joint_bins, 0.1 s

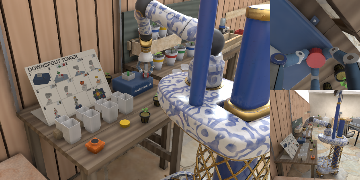R joints -23 68 -44 85 55 49 109, 589 -44 97, 1 -2 -100, -85 -52 0, 30, tips 0 -21 145, 21 12 146, -20 12 145. Torso joints 575. Base. Camera -640 733 710, 78 -44 -45, -49 -87 0

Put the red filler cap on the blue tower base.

125 131 122 127 134 132 163 28 128 128 128 128 128 128 128 128 128 128 128 128 128
